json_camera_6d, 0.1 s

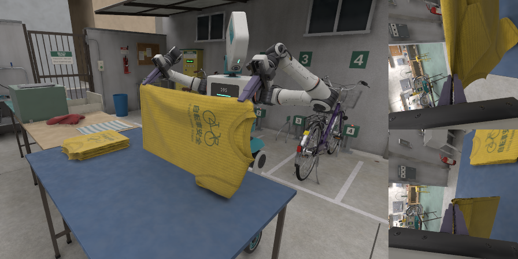R -255 -238 1156, -57 74 -35, 42 63 65, 4. L 166 -99 756, -57 75 -34, 43 62 66, 4. Base. Camera 567, 1 -95 -31
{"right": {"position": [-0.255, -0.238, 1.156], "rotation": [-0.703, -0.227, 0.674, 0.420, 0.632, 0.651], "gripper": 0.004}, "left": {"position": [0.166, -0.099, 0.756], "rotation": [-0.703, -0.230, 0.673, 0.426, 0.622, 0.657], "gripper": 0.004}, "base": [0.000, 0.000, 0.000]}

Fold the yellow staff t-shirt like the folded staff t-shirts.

{"right": {"position": [-0.270, -0.215, 1.150], "rotation": [-0.703, -0.227, 0.674, 0.420, 0.632, 0.652], "gripper": 0.000}, "left": {"position": [0.152, -0.076, 0.748], "rotation": [-0.703, -0.222, 0.676, 0.432, 0.622, 0.653], "gripper": 0.000}, "base": [0.000, 0.000, 0.000]}
